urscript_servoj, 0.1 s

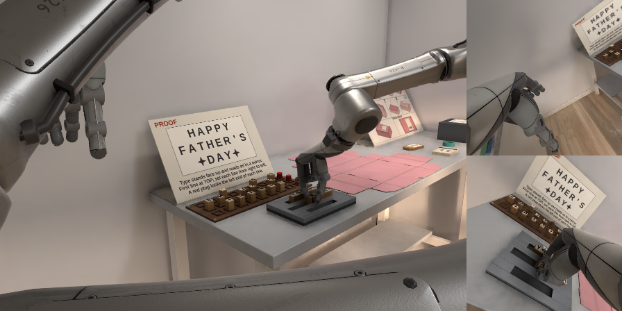R joints 91 66 -89 105 -115 62 -106, 641 -206 37, 0 1 -100, 100 -9 -1, 6, tips 16 35 134, 17 65 136, 7 48 68, -12 47 60. L joints 61 71 -17 122 76 -106 54, 585 335 280, 0 0 -100, -100 0 0, 104, tips 9 10 133, 25 -112 135, 6 -113 135, -11 -113 131. Torso joints 555. Base. Camera 142 495 364, 72 -65 -25, -68 -73 -5
servoj([1.5832, 1.1538, -1.5459, 1.8361, -2.0122, 1.0825, -1.8523]) # right
rq_move(241) # right
set_thumb([0.016, 0.035, 0.134]) # right
set_index([0.017, 0.065, 0.136]) # right
set_middle([0.007, 0.048, 0.068]) # right
set_ring([-0.012, 0.047, 0.060]) # right
servoj([1.0629, 1.2350, -0.2919, 2.1301, 1.3261, -1.8485, 0.9348]) # left
rq_move(0) # left
set_thumb([0.009, 0.010, 0.133]) # left
set_index([0.025, -0.112, 0.135]) # left
set_middle([0.006, -0.113, 0.135]) # left
set_ring([-0.011, -0.113, 0.131]) # left
set_torso([0.555])
set_base([0.000, 0.000, 0.0000])

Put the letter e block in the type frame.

servoj([1.5829, 1.1535, -1.5463, 1.8360, -2.0106, 1.0826, -1.8534]) # right
rq_move(239) # right
set_thumb([0.016, 0.033, 0.134]) # right
set_index([0.017, 0.065, 0.135]) # right
set_ring([-0.011, 0.046, 0.060]) # right
